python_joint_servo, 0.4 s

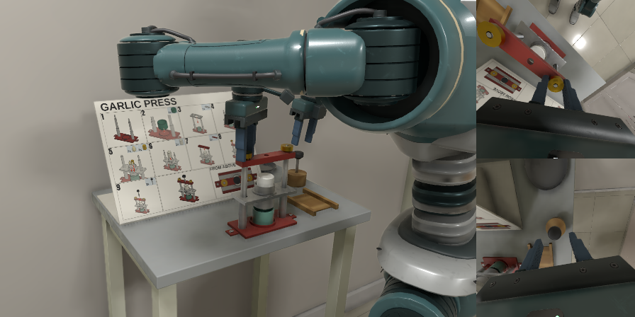R joints 84 68 -98 112 -102 71 56, 432 -308 138, 14 3 -99, -15 -99 -5, 52. L joints 85 24 -90 110 -95 89 -85, 382 39 188, 0 0 -100, -16 99 0, 28. Torso joints 501. Base. Camera -137 752 473, 57 -76 -32, -79 -61 3
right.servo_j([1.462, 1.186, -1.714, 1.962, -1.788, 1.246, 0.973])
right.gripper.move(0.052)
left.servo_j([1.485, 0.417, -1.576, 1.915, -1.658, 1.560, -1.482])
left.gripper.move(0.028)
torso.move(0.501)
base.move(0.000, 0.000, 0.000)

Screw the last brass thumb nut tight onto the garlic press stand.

right.servo_j([1.465, 1.188, -1.712, 1.965, -1.785, 1.250, 0.972])
left.servo_j([1.508, 0.416, -1.596, 1.919, -1.644, 1.544, -2.001])
left.gripper.move(0.000)
torso.move(0.500)
